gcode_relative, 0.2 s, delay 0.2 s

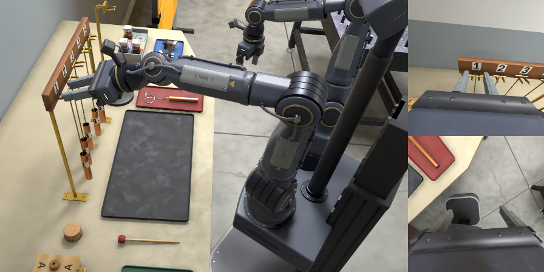R 391 -212 154, 0 0 -100, 0 -100 0, 110. L 522 440 382, 77 51 -37, 55 -83 0, 34. Camera -98 844 966, 36 -60 -72, -81 -58 8

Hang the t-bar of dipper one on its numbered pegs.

T2 G91 G1 X1.7 Y0.6 Z-3.7 A0.0 B0.0 C0.0 S28.4
